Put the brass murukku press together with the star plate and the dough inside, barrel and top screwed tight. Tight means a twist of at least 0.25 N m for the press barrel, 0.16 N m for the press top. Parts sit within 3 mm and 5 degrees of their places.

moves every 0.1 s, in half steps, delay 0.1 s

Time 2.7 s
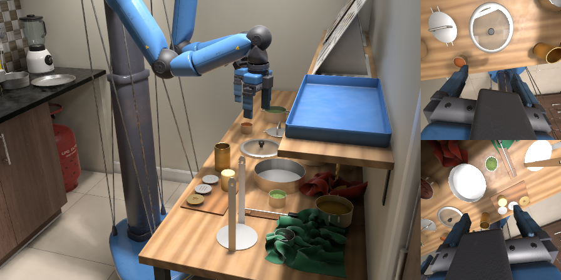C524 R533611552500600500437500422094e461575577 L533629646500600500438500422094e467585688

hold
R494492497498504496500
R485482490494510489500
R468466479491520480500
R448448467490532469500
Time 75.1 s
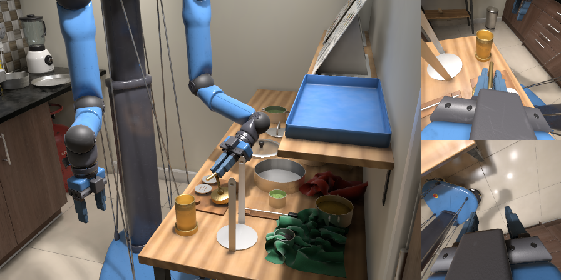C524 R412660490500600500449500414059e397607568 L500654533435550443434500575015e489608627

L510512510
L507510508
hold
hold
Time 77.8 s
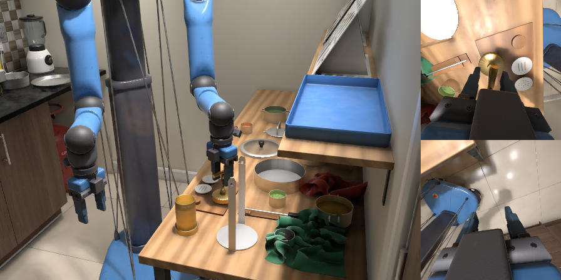C524 R412661489500600500449500414059e397607568 L505663535501600500434501575045e491606614

hold
hold
hold
L501502502
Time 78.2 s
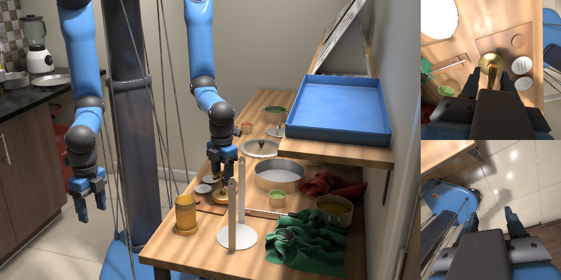C524 R412660490500600500449500414059e397607568 L505663535500600500434501575045e491606614

hold
hold
hold
L500498500500500500460
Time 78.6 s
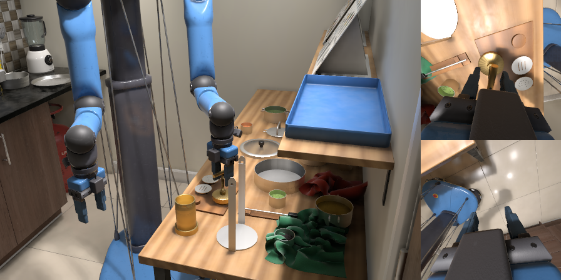C524 R412661490500600500449500414059e397607568 L505663536500600500434500575045e491606615

L500498500500500500460
L500500500500500500460
hold
L500500500500500500463
hold
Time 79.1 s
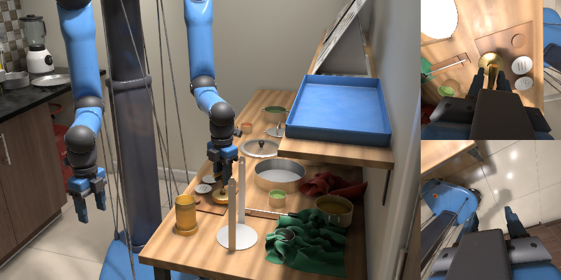C524 R412661490500600500449500414059e397607568 L505663536500600500434500575022e491606615

hold
hold
L500492500
L500478500500498500500
L494462494500478500500
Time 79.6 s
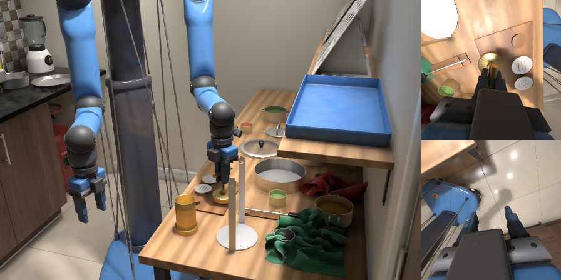C524 R412661490500600500449500414059e397607568 L505663536500600500434500575015e491606615

L488452482497444499500
L480450472497418499500
L476452468496406502500
L475452461496402502500
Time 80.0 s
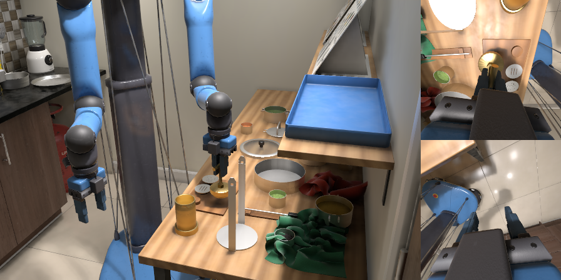C524 R412660490500600500449500414059e397607568 L502654532501600499411501545015e491606611

L475454461497400504500
L472456461496400505500
L472456461496400505500
L472458461496400505500
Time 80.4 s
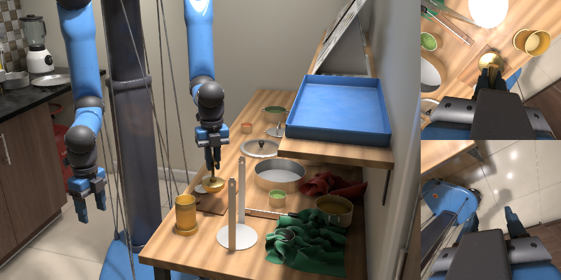C524 R412661490500600500449500414059e397607568 L496643523501600496408499462015e490603601

L470462462496400505500
L467466461497400506500
L466472459498400505500
L466482459501400506500
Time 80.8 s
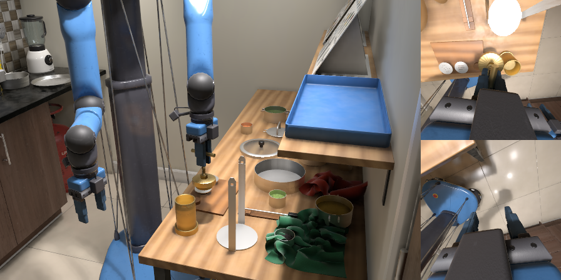C524 R412661490500600500449500414059e397607568 L490636515501600495452495412015e488601594

L465490460501400506500
L463498461503402505500
L465506464506406503500
L471510472505420502500
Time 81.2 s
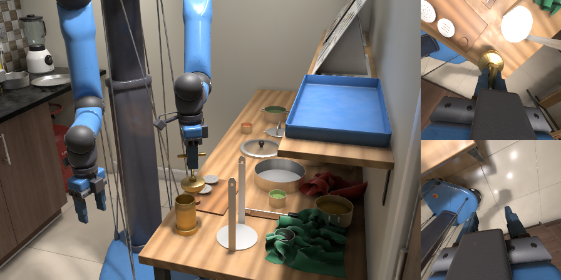C524 R412661490500600500449500414059e397607568 L481634506500600497527497404015e486596585

L481510481503444501500
L489506492500468500500
L496500497500488500500
hold
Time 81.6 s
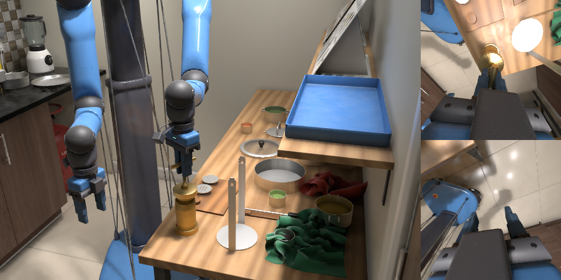C524 R411661489500600500449500414059e397607568 L477636501500600500566500425015e484593580

hold
hold
L499500503
L498504505
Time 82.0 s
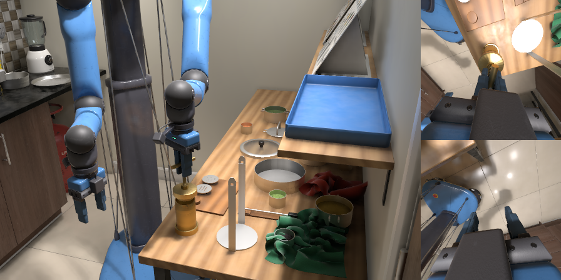C524 R412661490500600500449500414059e397607568 L477636501500600500567500425015e484593579

L498508505
L499508503498500501500
L500506500
L500506500
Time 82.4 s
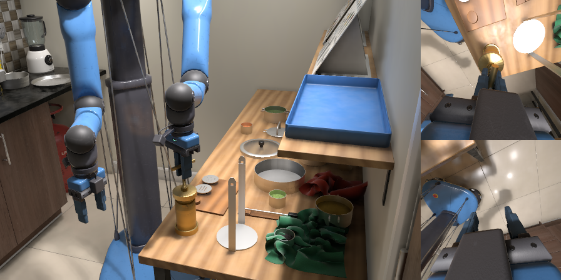C524 R412661490500600500449500414059e397607568 L476638502500600500567500425015e484594581

L500508500
L500510500500498500500
L500508500500494500500
L499506503500488500500
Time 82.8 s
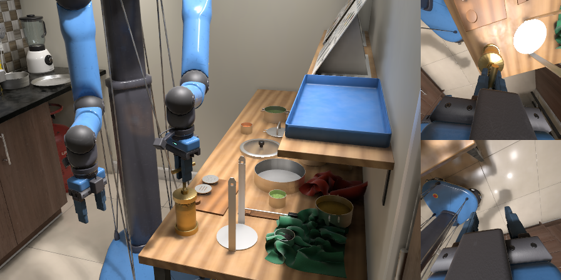C524 R412661490500600500449500414059e397607568 L476641502500600500568500426015e484594581

L499506503500480500500
L498504501500472500500
L500504500500466500500
L500502500500464500500
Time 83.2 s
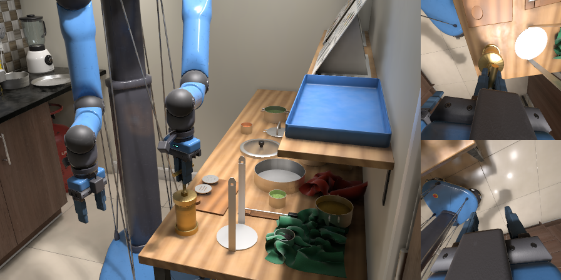C524 R412661490500600500449500414059e397607568 L476642502500600500579500439015e484594581

L501500502500464500500
L499500503500468500500
L498502501500474500500
L500504500500482500500
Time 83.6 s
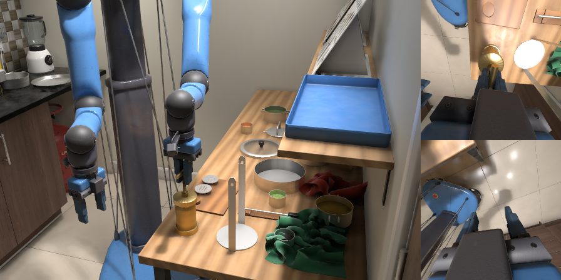C524 R412661490500600500449500414059e397607568 L476643502500600499592500462015e484594581

L500504500500488500500
hold
hold
L501504502500546500500
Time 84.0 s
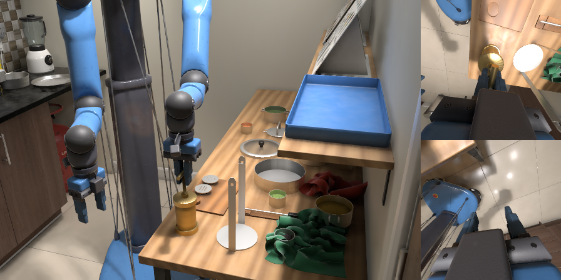C524 R412661490500600500449500414059e397607568 L476644502500600500595500469015e484594581

L501506502500592500500
L501506502500608500500
L501508502500610500500
L501508502500610500500
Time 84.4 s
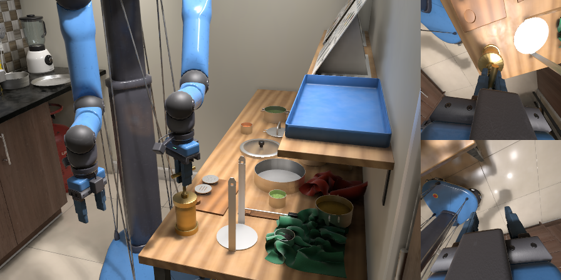C524 R411661490500600500449500414059e397607568 L476644502500600500557500418015e484594581

L502508504500610500500
L502508504500610500500
L501508502500610500500
L501508502500610500500
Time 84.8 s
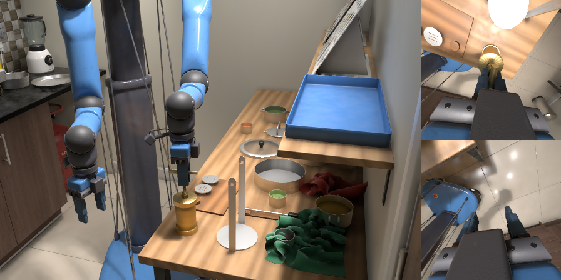C524 R411661490500600500449500414059e397607568 L476644501500600499477499403015e484594581

L502508504500610500500
L502508504501610497500
L501508502501610497500
L501508502502610499500
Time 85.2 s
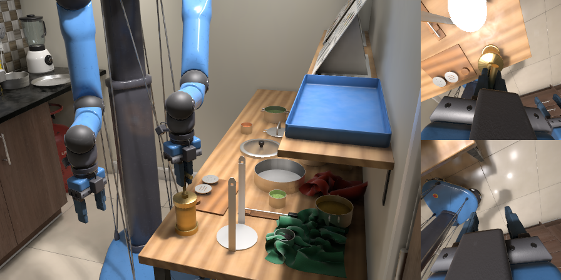C524 R411661490500600500449500414059e397607568 L476644501500600499413500451015e484594581

L501508502500610500500
L501508502500610500500
L501508502500610500500
L499508503500610500500
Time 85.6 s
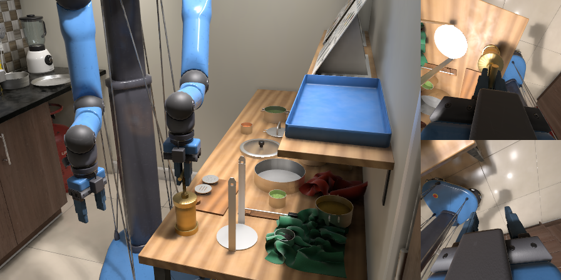C524 R411660490500600500449500414059e397607568 L476644501500600500405500532015e484594581

L499508503499610498500
L499508503499610498500
L499508503500610500500
L500508504502612499500
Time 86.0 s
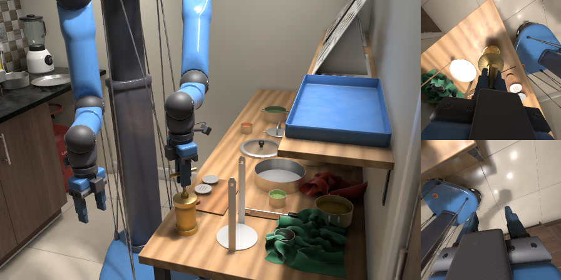C524 R412660490500600500449500414059e397607568 L476644501500600499460501591015e484594581

L500506504502612499500
L500506504502610499500
L500506504500610500500
L500506504499610498500
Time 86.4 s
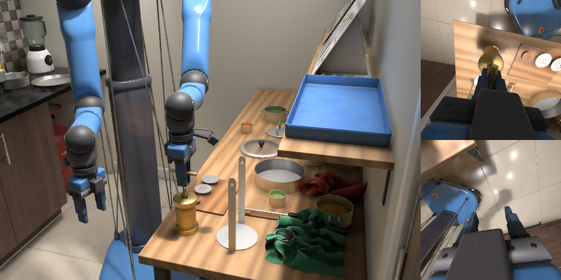C524 R412661490500600500449500414059e397607568 L476644502500600500541500591015e484594581

L500506504499610498500
L501506502500610500500
L501508502500602500540
L499508503500564500540
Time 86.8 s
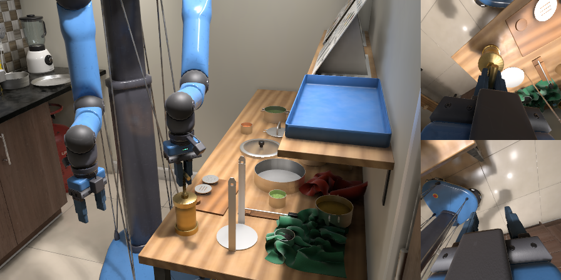C524 R411660490500600500449500414059e397607568 L476644502500600500595500532015e484594581

L500508504500522500540
L501504502499504498540
L500500500499502498540
L500500500500500500540
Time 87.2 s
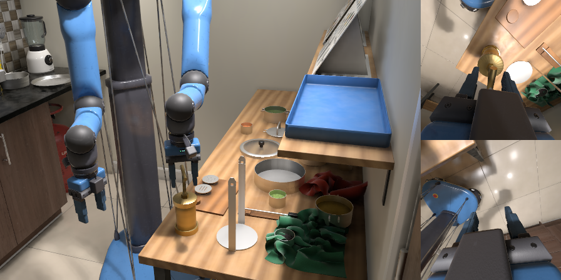C524 R412661490500600500449500414059e397607568 L476645502500600500599500514055e484594581

L500500500500500500538
hold
hold
hold
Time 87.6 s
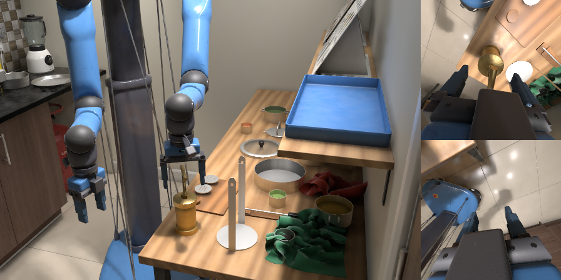C524 R412661490500600500449500414059e397607568 L476645502500600500599500513094e483594581

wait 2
L500494500500450500500
L500488500500402500500
L500488500498388501500
L500492500498384501500
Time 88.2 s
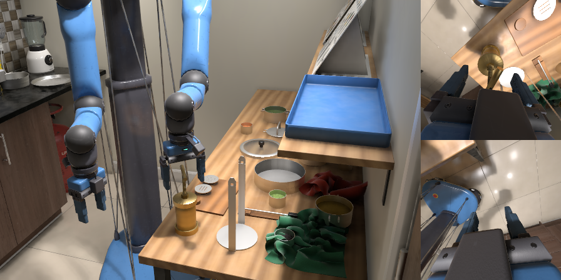C524 R412661490500600500449500414059e397607568 L476644502500600500588500548094e483594581

L500496500501384502500
L500496500501386502500
L500496500500386500500
L500496500500384500500
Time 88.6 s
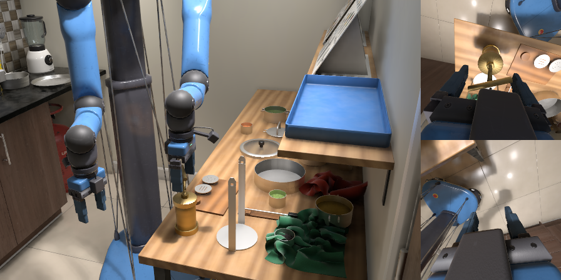C524 R412661490500600500449500414059e397607568 L476643502500600499518501598094e484594581

L500494500501386502500
L500494500501386502500
L500496500500384500500
L500496500500386500500
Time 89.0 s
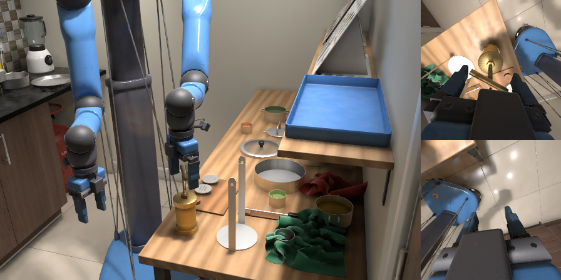C524 R412661490500600500449500414059e397607568 L476642502500600500435500576094e484594581

L500494500501386502500
L500494500501386502500
L500494500500386500500
L500494500500384500500
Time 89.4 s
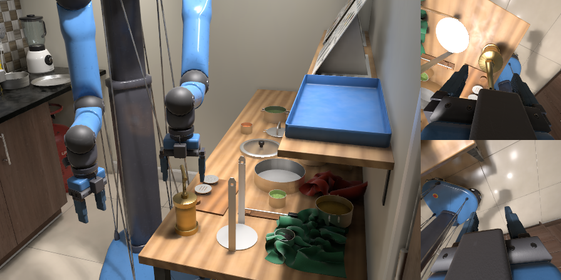C524 R412661490500600500449500414059e397607568 L476641502500600500400500498094e484594581

L500496500500384500500
L500496500501386502500
L500494500501386502500
L502494499500388500500
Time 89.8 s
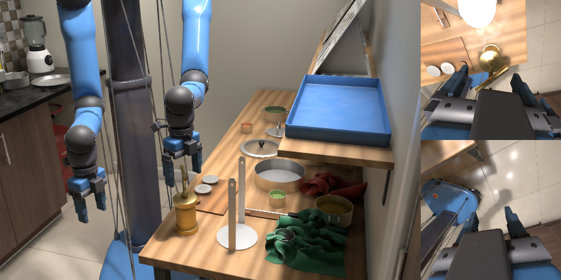C524 R412661490500600500449500414059e397607568 L476640502500600500438500421094e484594580

L500496500500398500500
L500496500500414500475
L500498500500450500500
L500498500500484500500
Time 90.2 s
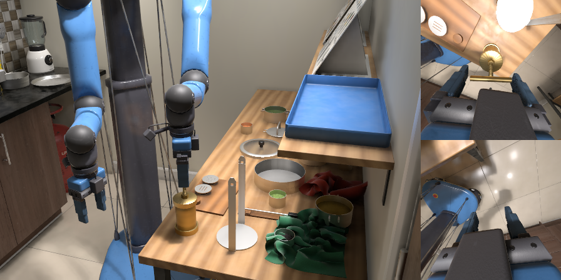C524 R412661490500600500449500414059e397607568 L476639502500600500511500401094e484594580

hold
hold
hold
L498500501500508500500
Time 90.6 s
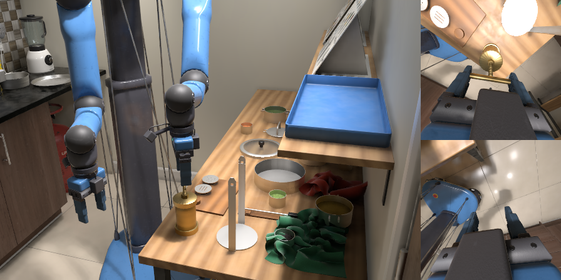C524 R412661490500600500449500414059e397607568 L476639502500600500518500402080e484593580

L498502501500548500500
L500504500500590500500
L500506500500608500500
L498508501500612500500
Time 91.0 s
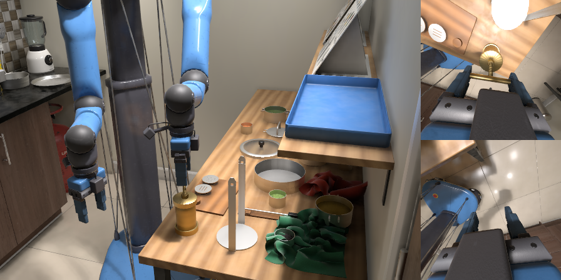C524 R412660490500600500449500414059e397607568 L476639501500600500472500404080e484593580

L498508501500614500500
L499508503498614501500
L501508502500614500500
L500508500500612500500
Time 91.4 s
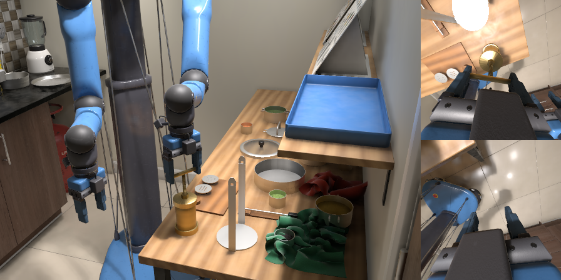C524 R412661490500600500449500414059e397607568 L476639501500600500414500449080e484593580

L499508503500612500500
L501508502500614500500
L501508502500614500500
L501508502500612500500
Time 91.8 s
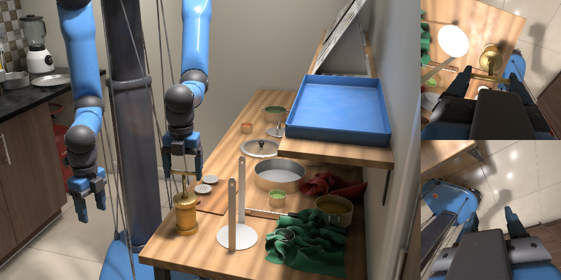C524 R411660490500600500449500414059e397607568 L476639501500600500406500533080e483593580

L501508502500612500500
L501508502500614500500
L501508502500614500500
L501508502499612498500
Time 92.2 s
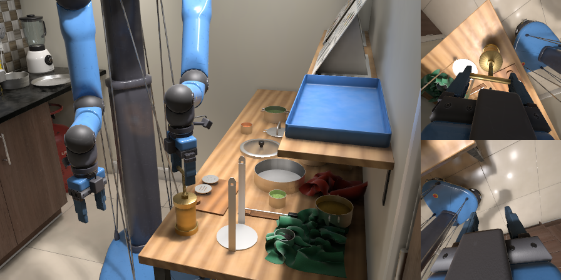C524 R411660490500600500449500414059e397607568 L476639501500600500464500593080e484593580

L501508502499612498500
L501508502500614500500
L503508501500614500500
L502508499500612500500
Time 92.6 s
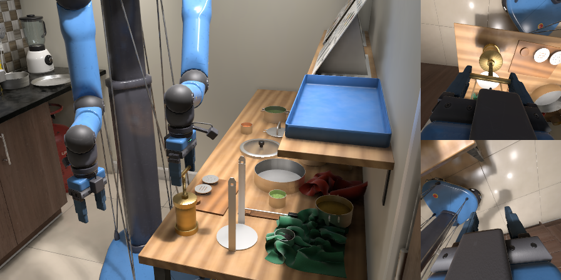C524 R411660490500600500449500414059e397607568 L476639502500600500548500588080e483593580

L502508499500612500500
L500508500500604500514
L500508500500566500500
hold
